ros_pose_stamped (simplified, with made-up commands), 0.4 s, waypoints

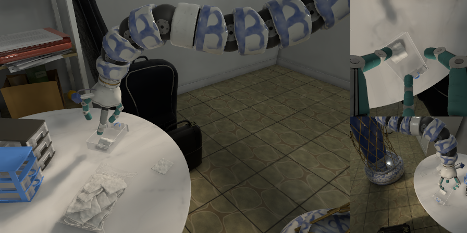R 863 -150 89, 34 -4 -94, 37 -91 17, 62, tips 0 -40 147, 33 19 147, -34 19 147. Camera 514 451 529, 16 -83 -54, -98 -19 0
pose: {position: {x: 0.8628, y: -0.1502, z: 0.0893}, orientation: {x: 0.964, y: 0.203, z: 0.166, w: 0.054}}
gripper: {position: 0.0621}
thumb: {thumb_x: 0.0000, thumb_y: -0.0399, thumb_z: 0.1465}
index: {index_x: 0.0332, index_y: 0.0191, index_z: 0.1466}
middle: {middle_x: -0.0337, middle_y: 0.0194, middle_z: 0.1466}

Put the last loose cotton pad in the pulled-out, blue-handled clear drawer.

pose: {position: {x: 0.7947, y: -0.1285, z: 0.1264}, orientation: {x: 0.949, y: 0.178, z: 0.245, w: 0.088}}
gripper: {position: 0.0708}
thumb: {thumb_x: 0.0000, thumb_y: -0.0435, thumb_z: 0.1464}
index: {index_x: 0.0373, index_y: 0.0215, index_z: 0.1464}
middle: {middle_x: -0.0378, middle_y: 0.0218, middle_z: 0.1463}
